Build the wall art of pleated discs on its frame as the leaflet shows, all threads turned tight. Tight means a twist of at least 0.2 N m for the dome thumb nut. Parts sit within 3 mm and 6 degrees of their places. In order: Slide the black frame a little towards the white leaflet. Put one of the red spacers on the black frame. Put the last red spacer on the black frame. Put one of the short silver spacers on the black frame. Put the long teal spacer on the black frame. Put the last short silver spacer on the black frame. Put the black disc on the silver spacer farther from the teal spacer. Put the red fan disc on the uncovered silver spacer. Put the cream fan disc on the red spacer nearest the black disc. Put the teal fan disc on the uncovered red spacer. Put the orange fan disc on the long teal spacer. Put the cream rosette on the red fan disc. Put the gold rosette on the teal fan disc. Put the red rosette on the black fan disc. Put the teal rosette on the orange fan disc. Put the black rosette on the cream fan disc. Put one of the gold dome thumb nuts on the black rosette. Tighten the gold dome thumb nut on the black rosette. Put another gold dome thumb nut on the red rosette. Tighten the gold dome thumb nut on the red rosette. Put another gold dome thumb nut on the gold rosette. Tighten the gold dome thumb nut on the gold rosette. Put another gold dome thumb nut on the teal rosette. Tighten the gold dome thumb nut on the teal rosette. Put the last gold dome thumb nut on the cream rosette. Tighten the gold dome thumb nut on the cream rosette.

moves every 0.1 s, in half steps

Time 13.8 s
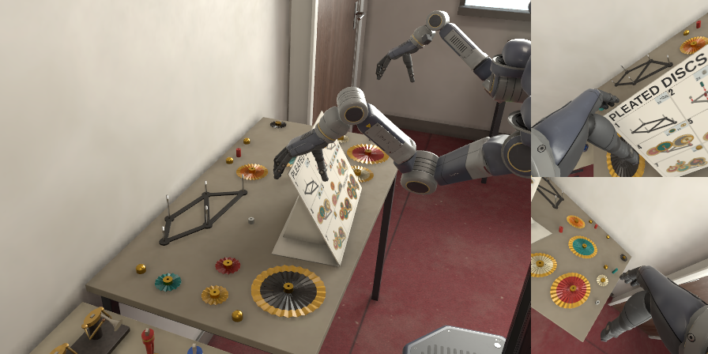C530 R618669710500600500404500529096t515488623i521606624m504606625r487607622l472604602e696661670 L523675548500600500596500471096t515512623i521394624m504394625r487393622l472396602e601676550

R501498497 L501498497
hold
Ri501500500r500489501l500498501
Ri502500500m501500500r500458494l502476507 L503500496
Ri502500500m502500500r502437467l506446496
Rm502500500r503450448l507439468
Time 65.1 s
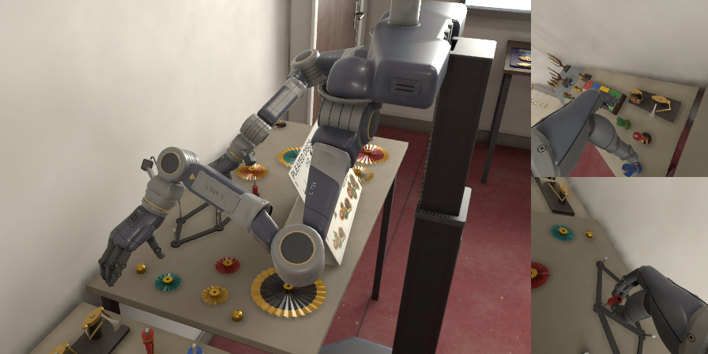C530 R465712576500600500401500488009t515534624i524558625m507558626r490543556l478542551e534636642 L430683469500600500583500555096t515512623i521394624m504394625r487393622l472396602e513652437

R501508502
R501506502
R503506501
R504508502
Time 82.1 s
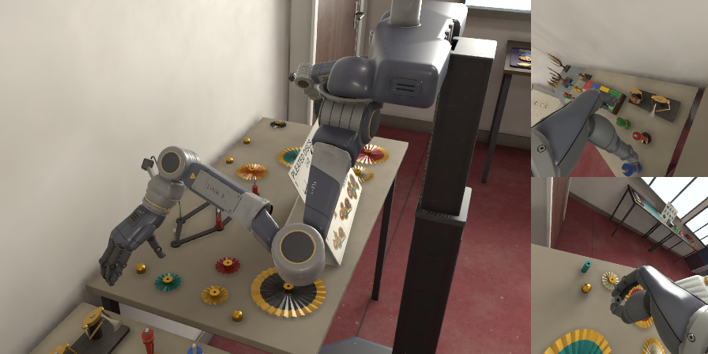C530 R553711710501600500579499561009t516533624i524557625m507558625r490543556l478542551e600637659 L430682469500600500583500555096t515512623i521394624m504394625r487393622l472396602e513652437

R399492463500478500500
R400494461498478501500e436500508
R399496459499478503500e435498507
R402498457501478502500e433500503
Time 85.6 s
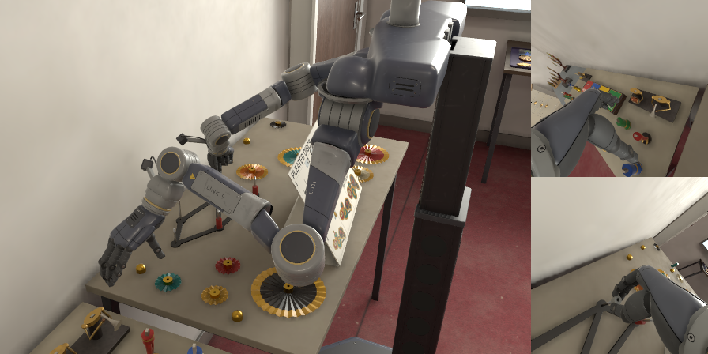C530 R461716619500600500501500600009t516533624i524557625m507558625r490543556l478542551e526642629 L430683469500600500583500555096t515512623i521394624m504394625r487393622l472396602e513652437

R502506503
R503510501
R503510501
R503508501
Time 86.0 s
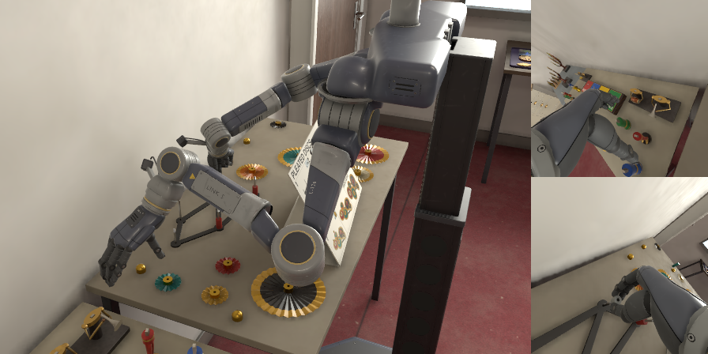C530 R461718620500600500501500600009t516533624i524557625m507558625r490543556l478542551e526643628 L430683469500600500583500555096t515512623i521394624m504394625r487393622l472396602e513652437

R503508501
R503506501
R503506501
R503506501
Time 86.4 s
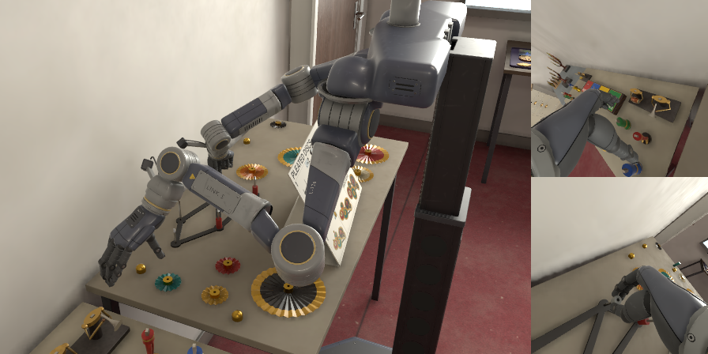C530 R461720620500600500501500600009t516533624i524557625m507558625r490543556l478542551e527644628 L430683469500600500583500555096t515512623i521394624m504394625r487393622l472396602e513652437

R503508501
R503510501
R503510501
R503510501
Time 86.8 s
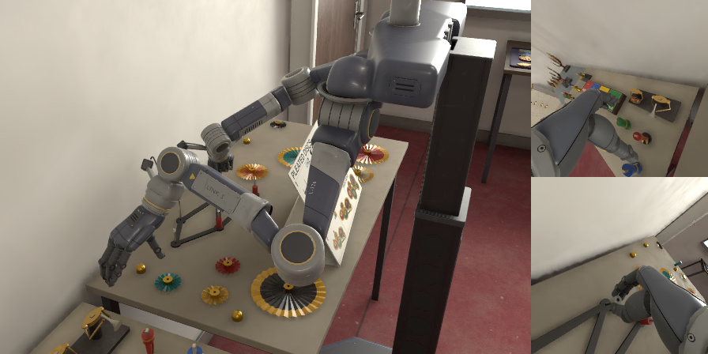C530 R461723620500600500501500600009t516533624i524557625m507558625r490543556l478542551e527645627 L430683469500600500583500555096t515512623i521394624m504394625r487393622l472396602e513652437

R504510502
R504508502
R501508502
R501510502
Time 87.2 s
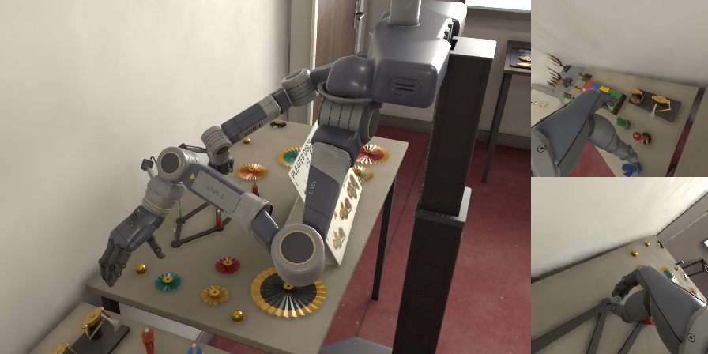C530 R461725620500600500501500600009t516533624i524557625m507558625r490543556l478542551e527646626 L430683469500600500583500555096t515512623i521394624m504394625r487393622l472396602e513652437

R503510501
R503510501
R503510501
R503510501
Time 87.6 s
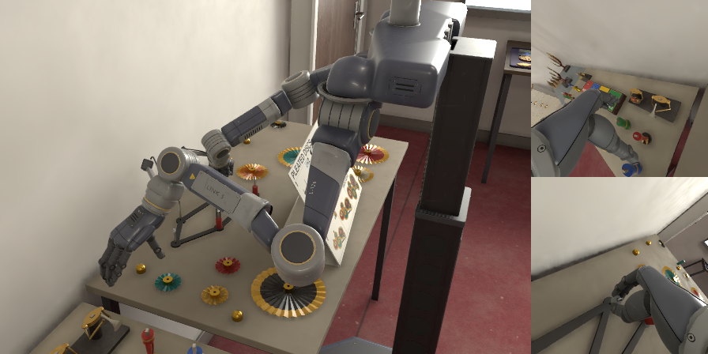C530 R461727620500600500501500600009t516533624i524557625m507558625r490543556l478542551e527647625 L430683469500600500583500555096t515512623i521394624m504394625r487393622l472396602e513652437

R503510501
R503510501
R503508501
R503508501
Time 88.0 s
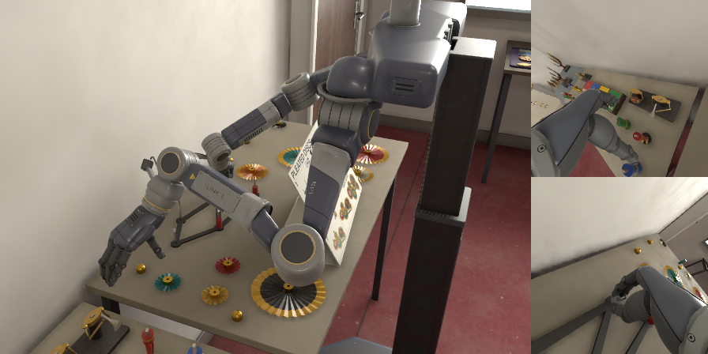C530 R461730620500600500501500600009t516533624i524557625m507558625r490543556l478542551e527648624 L430683469500600500583500555096t515512623i521394624m504394625r487393622l472396602e513652437

R501510502
R501510502
R503510501501500502500
R504508502
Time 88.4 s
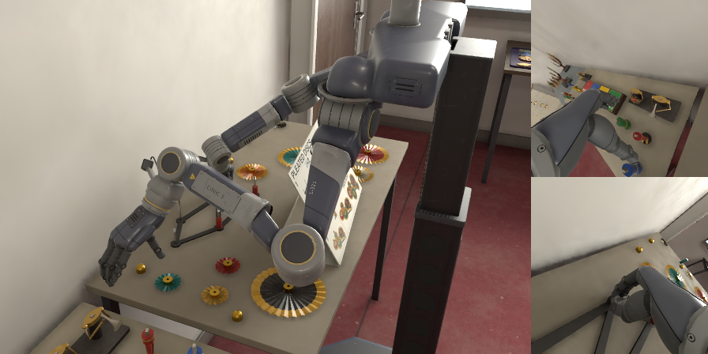C530 R461732620500600500501500600009t516533624i524557625m507558625r490543556l478542551e526649622 L430683469500600500583500555096t515512623i521394624m504394625r487393622l472396602e513652437

hold
hold
R503500501
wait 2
Rt500506498i500498499m499497499
Rt500499500i500499500m500499500
Rt500498500i500501500m500502500
